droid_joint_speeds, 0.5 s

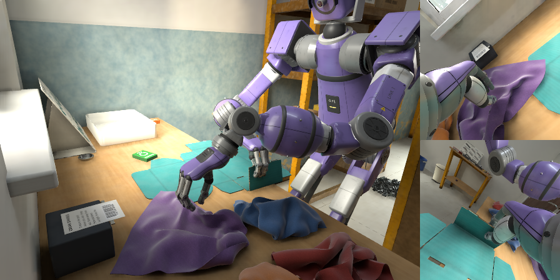R joints 56 30 -44 105 81 -64 -50, 406 25 791, -2 31 -95, -2 95 31, 0, tips 15 40 124, 21 52 125, 4 52 125, -13 52 120. L joints 79 17 -47 73 25 -65 30, 672 74 805, 5 -1 -100, -99 16 -5, 16, tips 15 -32 124, 21 -62 125, 4 -63 125, -12 -63 122. Torso joints 384. Base. Camera 958 561 1155, -53 -78 -33, -83 55 2

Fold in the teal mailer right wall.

[0.00, 0.00, 0.00, 0.00, 0.00, 0.00, 0.00, 1.00, 0.000, 0.000, 0.000, 0.000, 0.000, 0.000, 0.000, 0.003, 0.002, 0.000, 0.000, 0.000, -0.04, -0.08, -0.02, -0.24, 0.00, 0.14, -0.06, 0.42, 0.000, 0.037, 0.000, 0.000, -0.037, 0.000, 0.000, -0.038, 0.000, 0.000, -0.035, 0.000, 0.000, 0.000, 0.000, 0.000]
